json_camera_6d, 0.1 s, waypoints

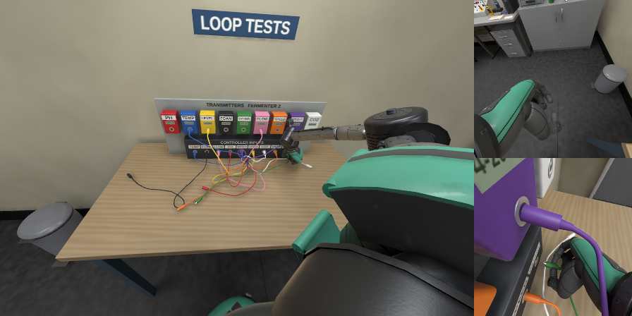R 266 -1 837, -24 37 89, 96 24 16, 1, tips 15 35 106, 19 56 108, 6 46 62, -10 43 56, -22 42 51. L -588 310 182, -9 39 92, 89 -38 24, 10, tips 18 -29 106, 18 -65 108, 6 -44 74, -10 -41 66, -22 -39 60. Base. Head -41 37. Camera 559, 5 -76 -64
{"right": {"position": [0.266, -0.001, 0.837], "rotation": [0.154, -0.896, 0.417, 0.958, 0.239, 0.159], "gripper": 0.001, "thumb": [0.015, 0.035, 0.106], "index": [0.019, 0.056, 0.108], "middle": [0.006, 0.046, 0.062], "ring": [-0.010, 0.043, 0.056], "little": [-0.022, 0.042, 0.051]}, "left": {"position": [-0.588, 0.310, 0.182], "rotation": [-0.439, -0.841, 0.315, 0.895, -0.376, 0.242], "gripper": 0.010, "thumb": [0.018, -0.029, 0.106], "index": [0.018, -0.065, 0.108], "middle": [0.006, -0.044, 0.074], "ring": [-0.010, -0.041, 0.066], "little": [-0.022, -0.039, 0.060]}, "base": [0.000, 0.000, 0.000], "head": [-0.708, 0.644]}

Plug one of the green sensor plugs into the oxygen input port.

{"right": {"position": [0.264, -0.004, 0.840], "rotation": [0.166, -0.899, 0.404, 0.964, 0.235, 0.125], "gripper": 0.000, "thumb": [0.015, 0.041, 0.103], "index": [0.021, 0.048, 0.102], "middle": [0.007, 0.045, 0.062], "ring": [-0.010, 0.043, 0.056], "little": [-0.021, 0.041, 0.051]}, "left": {"position": [-0.588, 0.309, 0.182], "rotation": [-0.442, -0.841, 0.311, 0.893, -0.379, 0.244], "gripper": 0.011, "thumb": [0.018, -0.030, 0.107], "index": [0.018, -0.065, 0.108], "middle": [0.006, -0.043, 0.074], "ring": [-0.010, -0.041, 0.065], "little": [-0.021, -0.039, 0.060]}, "base": [0.000, 0.000, 0.001], "head": [-0.696, 0.644]}
